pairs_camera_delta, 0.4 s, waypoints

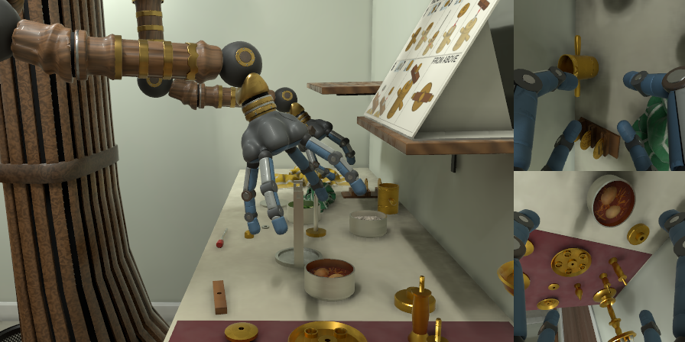R 83 65 862, 41 91 0, 81 -36 -46, 195, tips 0 -110 179, 109 0 179, 0 109 179, -109 0 179. L 267 -12 1529, 62 78 -8, -64 45 -62, 89, tips 0 56 179, 52 0 179, 0 -52 179, -52 0 179. Camera 1209, -2 -98 -19

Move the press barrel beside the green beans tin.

R: position x=+0 y=+0 z=+0 thumb thumb_x=+0 thumb_y=+0 thumb_z=+0 index index_x=+0 index_y=+0 index_z=+0 middle middle_x=+0 middle_y=+0 middle_z=+0 ring ring_x=+0 ring_y=+0 ring_z=+0 | L: position x=+50 y=+28 z=-4 rotation rx=-2.6 ry=-1.0 rz=-3.1 grip=+1 thumb thumb_x=+0 thumb_y=-2 thumb_z=+0 index index_x=+3 index_y=+0 index_z=+1 middle middle_x=+0 middle_y=-3 middle_z=+1 ring ring_x=-3 ring_y=+0 ring_z=+1
